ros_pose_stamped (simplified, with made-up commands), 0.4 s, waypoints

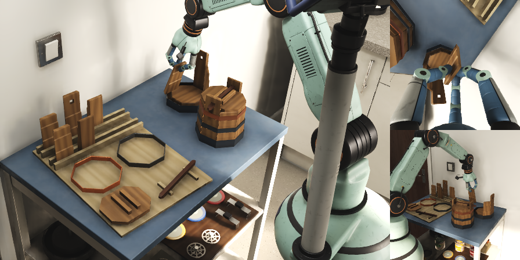R 604 -114 197, 31 -3 -95, 95 -7 31, 4, tips 0 -14 146, 5 5 143, -6 5 143. Base. Camera -325 1044 1079, 47 -64 -61, -77 -63 7
pose: {position: {x: 0.6042, y: -0.1136, z: 0.1973}, orientation: {x: 0.725, y: 0.671, z: 0.104, w: 0.115}}
gripper: {position: 0.0036}
thumb: {thumb_x: 0.0000, thumb_y: -0.0142, thumb_z: 0.1455}
index: {index_x: 0.0052, index_y: 0.0054, index_z: 0.1429}
middle: {middle_x: -0.0055, middle_y: 0.0054, middle_z: 0.1426}
base: {forward: 0.0000, left: 0.0000, turn_left: 0.000}

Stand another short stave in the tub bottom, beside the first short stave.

pose: {position: {x: 0.5753, y: -0.1795, z: 0.1737}, orientation: {x: 0.721, y: 0.693, z: 0.011, w: 0.015}}
gripper: {position: 0.0000}
thumb: {thumb_x: 0.0000, thumb_y: 0.0029, thumb_z: 0.1366}
index: {index_x: -0.0103, index_y: -0.0056, index_z: 0.1305}
middle: {middle_x: 0.0097, middle_y: -0.0053, middle_z: 0.1312}
base: {forward: 0.0001, left: -0.0002, turn_left: 0.000}
